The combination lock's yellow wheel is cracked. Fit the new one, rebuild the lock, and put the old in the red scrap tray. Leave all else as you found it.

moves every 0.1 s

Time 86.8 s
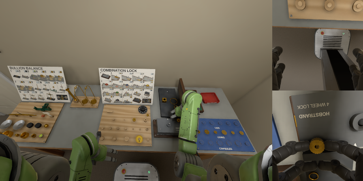C553 R574688329500600500400500499020t519482630i518517630m482507626r482492626e556643257 L456675270500600500600500498126t518574647i518426647m482426647r482574647e447629196

R491499497500441500500t499505498i500491496
R492500495500441500500i500492497m500501502r500499502
R493500494500440500500t500504498i500493498m500503502r500497502
R494500492500440500500t500503499i500494498m500504502r500496502
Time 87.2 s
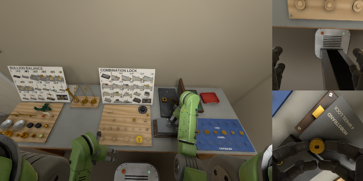C553 R570688327500600500438500422020t518481630i518517631m482508628r482491628e554642254 L456675270500600500600500498126t518574647i518426647m482426647r482574647e447629196

R496500491500441500500t500502499i500495498m500504501r500496501
R498500491500441500500i500496498m500503501r500497501
R500500491500441500500
R502500491500440500500t500504498i500494497m500499499r500501499
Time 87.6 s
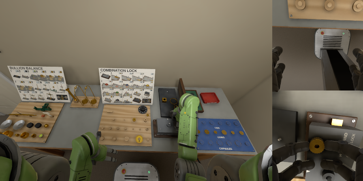C553 R570688324500600500521500402021t518481630i518518631m482512629r482487629e554639250 L456675270500600500600500498126t518574647i518426647m482426647r482574647e447629196

R502499493500454500500t500502499i500497499m500499500r500501500
R501499497500478500500t500499500i500500501
R500499499500494500500i500501500m500501500r500499500
R500499500t500498500i500501500m500503500r500497500
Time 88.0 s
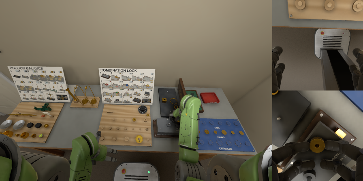C553 R570687322500600500560500420023t518480630i518519632m482512629r482488629e553638248 L456675270500600500600500498126t518574647i518426647m482426647r482574647e447629196

R499497502500513500500t500497500i500502499m500504500r500496500
R498494505500537500500t500497500i500503499m500504500r500496500
R498493508500554500500t500496500i500506500m500509501r500492501
R499492509500559500500i500504500m500508501r500493501
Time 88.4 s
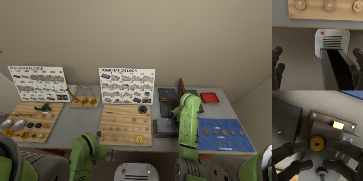C553 R570685324500600500517500401030t518477630i518522631m482517629r482482629e554639251 L456675270500600500600500498126t518574647i518426647m482426647r482574647e447629196

R500493509500560500500t500499500i500502500m500506501r500494501
R502497508500560500500m500503501r500497501
R504500507500559500500
R506501506500559500500
